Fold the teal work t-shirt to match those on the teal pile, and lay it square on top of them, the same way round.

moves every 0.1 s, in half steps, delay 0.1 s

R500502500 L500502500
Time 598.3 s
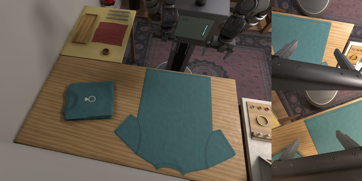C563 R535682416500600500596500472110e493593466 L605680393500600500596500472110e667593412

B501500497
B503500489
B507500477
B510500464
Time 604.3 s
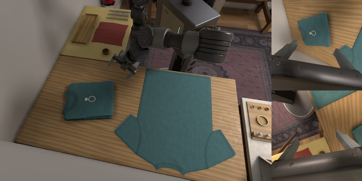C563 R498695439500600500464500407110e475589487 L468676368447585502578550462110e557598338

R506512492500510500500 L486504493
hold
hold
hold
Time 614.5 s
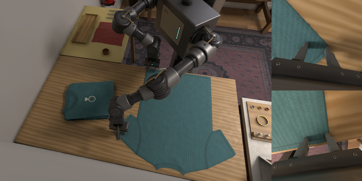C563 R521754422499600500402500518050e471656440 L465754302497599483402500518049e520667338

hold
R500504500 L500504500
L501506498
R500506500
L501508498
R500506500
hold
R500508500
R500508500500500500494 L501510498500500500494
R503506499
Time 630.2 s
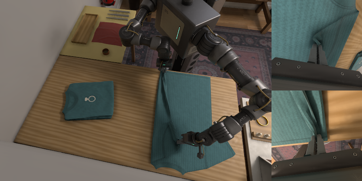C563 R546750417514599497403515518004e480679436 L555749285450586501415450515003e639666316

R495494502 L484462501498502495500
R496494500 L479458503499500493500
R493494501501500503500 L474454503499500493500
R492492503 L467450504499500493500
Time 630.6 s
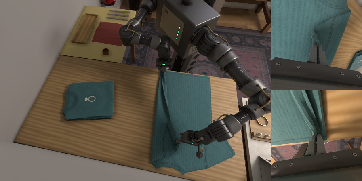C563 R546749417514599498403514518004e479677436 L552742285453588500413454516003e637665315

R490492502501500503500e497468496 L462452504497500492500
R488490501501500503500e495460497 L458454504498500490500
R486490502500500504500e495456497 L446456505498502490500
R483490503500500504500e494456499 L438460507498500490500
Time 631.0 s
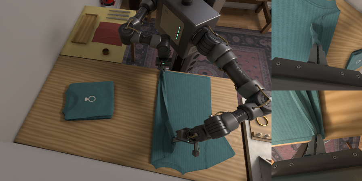C563 R544747417512599498402512518004e479673435 L545731286458591499410459516003e629662312

R480492504e493458501 L434464507498500490500
R479492505501500503500e492462503 L435472505499500493500
R480498504e490466502 L445486504
R484504501e489472504 L461502503499500497500
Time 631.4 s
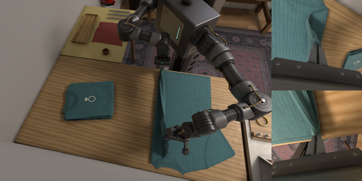C563 R540744418509600498402509518004e477666435 L532724287464593498408465517003e615655307

R488508501e491476504 L475518501
R493510501e495478502 L485526499
R498512499e503480499 L504532497500500504500
R505512498e507484495 L522536495
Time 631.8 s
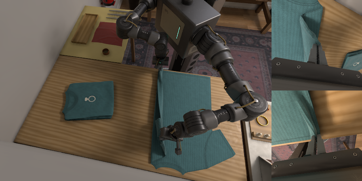C563 R538745418509600498402509518004e476662436 L526725287465594498407466517003e608654306

R514510498e509488491 L545538491501500507500
R517510497 L559542489502500510500
R517510497499500497500e505516494 L561544490503500513500
R514512498e503536499 L554544491501500512500
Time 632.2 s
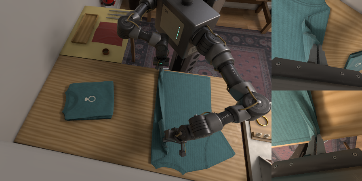C563 R539747418509600498402509518004e478661435 L532732286462592499409463517003e617659307

R512512499e499538502 L544544493502500510500
R509510500e502534501 L532542494502500510500
R509510500501500498500e502526501 L527542495501500507500
R509510500e502520501 L521538497501500507500
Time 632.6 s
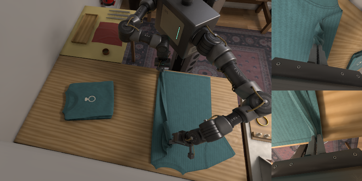C563 R542749417510599498402510518004e479669435 L543742284454589500412455516003e628663311

R506510501e499514502 L518536500501500507500
R504508500498500499500e499510502 L514530498
R503506499 L510524498500500504500
R502506501 L507520499
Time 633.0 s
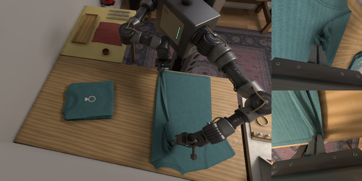C563 R543750417511599498402511518004e479674435 L547748283450587501414451516003e631664312

R502504501
hold
hold
hold
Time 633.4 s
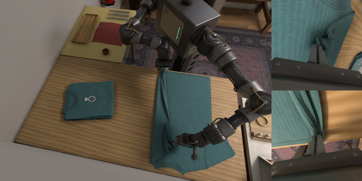C563 R544751417511599498402512518004e479674435 L548751283449586501415450516003e631665312

hold
R502502501501498498500 L505498503
Re498488499 L513496504
R504502502500500496500e492482503 L521494506
R504502500e496480500 L528496507
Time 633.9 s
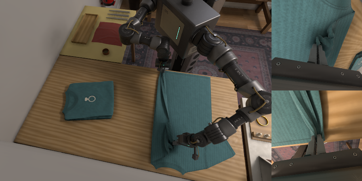C563 R544751417512599498402512518004e479674435 L549750284449586501415450516003e632665313

R504502500499500497500e498482499 L527502509
R505504498499500497500 L523508507
R504504500499500497500 L516508504
R503504499500500496510e495484502 L511508501500500500511
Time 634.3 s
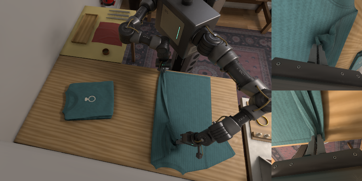C563 R545751417514599498403515518004e479672435 L554750285449586501415450516003e637665315

R505500498498500495500e492478503 L509504500
R510498498497500492519e492474503 L512500499500498500520
R514496498497500492500e491488504 L514496498
R513496497499500493509e494494504 L512496499500500500509
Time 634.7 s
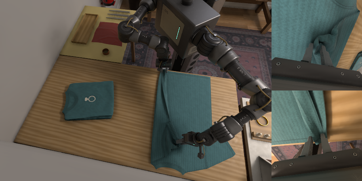C563 R546750417518598497403519517024e478670435 L556750285449586500415450515023e639666316

R513496497500500491500 L512496499
R513498497500500491508 L513498497500500500509
R514496498497500492500 L513496497
R514496498497500492509 L513496497500500500509
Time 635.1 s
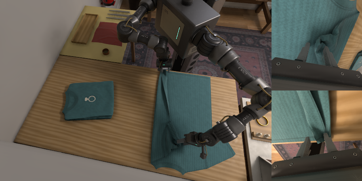C563 R549749416523597496404523517041e476670436 L559749285449586500415450516041e641666318

R513496500497500492500 L512496499
R512498499499500493500 L512498499
R507500499500500496500
L503500499
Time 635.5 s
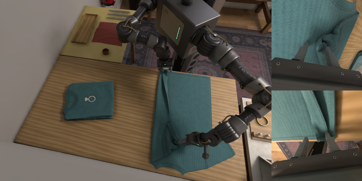C563 R552748416529596495406529517050e475672437 L561748284449586500415450515050e643666319

hold
R500502500 L500502500
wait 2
L497500501498504499505
R500504500499500497500 L495496502496508496500
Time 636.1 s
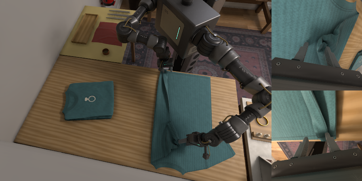C563 R552748416529596495406529517050e475672438 L562748284449586500415450516050e643666319

R500506500 L493494505494514495500
R498508499499500497500 L490492506490516493500
R500506500499500497500 L489488508489520490500
R500506500497500496500 L487486509488524487500
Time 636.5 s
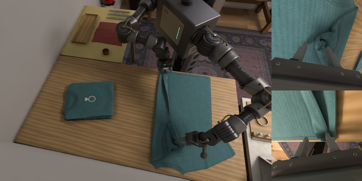C563 R552749415530595495406531517050e474673438 L560746285453588500415454526055e642665318

R503504499498500495500 L484486510487528487500
R506504496499502493500 L481490511486530484500
R514502494498502490500 L480492513488532483500
R521502493498500490500 L480494513488532483500
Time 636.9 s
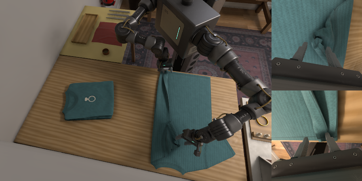C563 R553749415534594494408535517050e473675440 L557743287462593501418466546055e637664315

R526500493498500490500 L478498513489530481500
R531500491498500490500 L477500515490530479500
R529500492497500492500 L474502516494530477500
R529500492497500492500e504502496 L473504518495530475500e421478474
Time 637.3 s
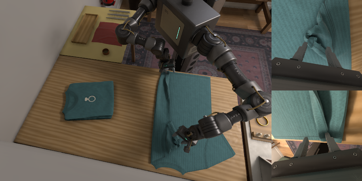C563 R558749413540591492410541517050e473679440 L553742290475597501426480565055e627662311

R528500494497500492500e509506496 L471504519495530473500e412476479
R526500493499500493500 L471502517496528471500
R526500493499500493500 L473504518498528472500
R526500493499500493500 L474504516501530476500e413470490
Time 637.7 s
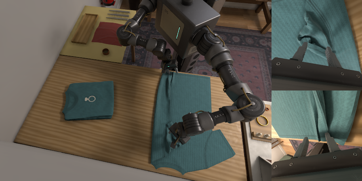C563 R563748412545589492413546516050e475681439 L547742293494600501439495579055e610659306

R525502495498500495500 L479506514501530480500e421464497
R525500495498500495500 L483504512502530483500e436466499
R523500494498500495500 L492506507501528489500e457484501
R521500493 L494510504503528495500e475492501
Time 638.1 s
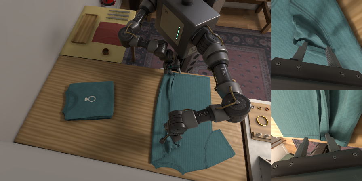C563 R568748411548587491414549516050e477683438 L543743296508600502457501590055e594654304

R518502496499500497500 L499524502503524499500
R515502496499500497500 L500536500502522501500
R511502496 L500540500502518501500
R508502497 L500534500500514500500
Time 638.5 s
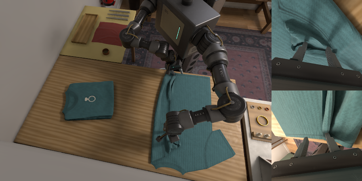C563 R572748410550586490415551516050e479685437 L543748296509600502472500596055e590654304

R505502498501500498500 L499522502
L499510502500502500500
L499502502
L500500500
hold
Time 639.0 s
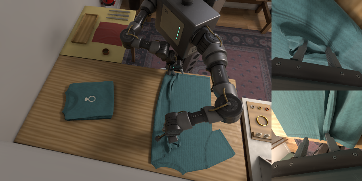C563 R573747409551586491416552516050e480685437 L543751296509600502477500597055e589656304

hold
R497504501 L502502501
R495504502499500502500 L506502501
R491504504 L511502501
R488504505501500503500 L513502500
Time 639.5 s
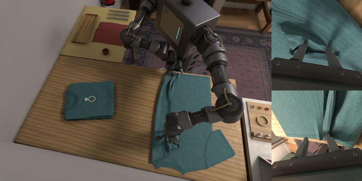C563 R572748410550586490416551516050e480685437 L543751296509600502477500597055e590656304

R485504504500500504500 L518502500
R482504504500500504500 L518502500
R482504504500500504500 L520502501
R483504507502500505500 L521502502
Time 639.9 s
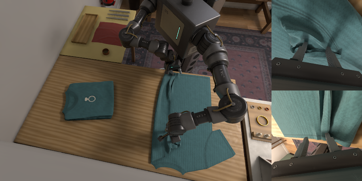C563 R569748410548587491414549516050e479684437 L547751296509600502477500597055e593656304

R484504505 L521502502
R484504505501500503500 L521502499
R482504504500500504500 L521502499
R481504506500500504500 L520502501
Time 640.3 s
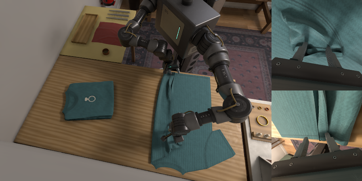C563 R566748411546588491413547516050e477683438 L551751296509600502476500597055e597657304

R482504504502500505500 L521502502
R482504504 L520502501
R485504504500500504500 L518502500
R487504504 L515502501
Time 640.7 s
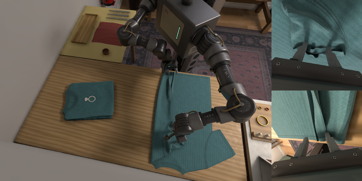C563 R562749412543590492412544516050e476681439 L555751296509600502477500597055e601657305

R489502504501500503500 L513500502
R492502503 L508500502
L504502500
hold
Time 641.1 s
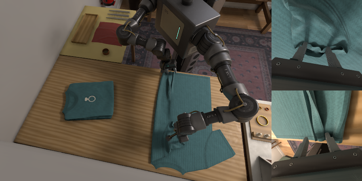C563 R560749413542591492411542517050e475680439 L557751296509600502477500597055e604658305

hold
hold
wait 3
R497502501499500502500 L502502501
R495502502 L506502501
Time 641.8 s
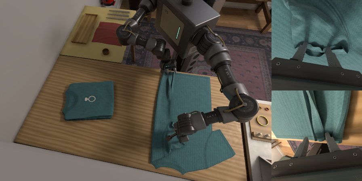C563 R560749413542591492411542517050e474680439 L558751296509600502477500597055e604658305

R492504503501500503500 L513502502
R492504503501500503500 L517500502
R489504504501500503500 L519500503
R489502504500500504500 L521502502
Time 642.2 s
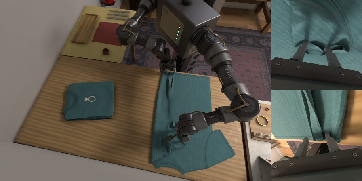C563 R559749413540591492410541517050e474679439 L560751296509600502476500597055e607658305

R487502504502500505500 L523504503
R487502504 L523502503
R487504503501500503500 L523502503
R487504503500500504500 L522502504
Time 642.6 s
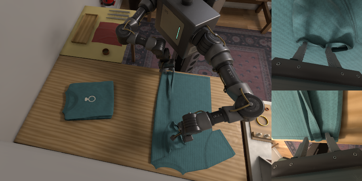C563 R556749414538592493409538517050e474678440 L564751297509600502477500597055e611659306

R487504503502500505500 L522502504
R487502504502500505500 L523502503
R487504504 L521502502
R487504503500500504500 L521502502
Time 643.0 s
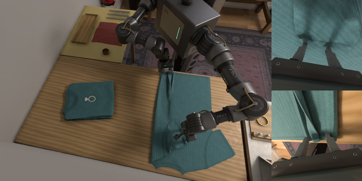C563 R554749414535593493408536517050e473676439 L568751297509600502477500597055e616660307

R489504504 L519502503
R492502503501500503500 L517502502
R492502503501500503500 L515502501
R493502501 L511500501
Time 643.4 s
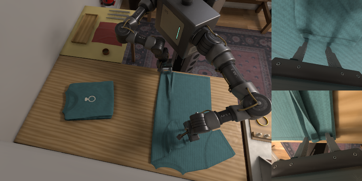C563 R552749415533594494407533517050e473675440 L573751298509600502477500597055e620661308

hold
hold
hold
R500506500 L497500501500500504500
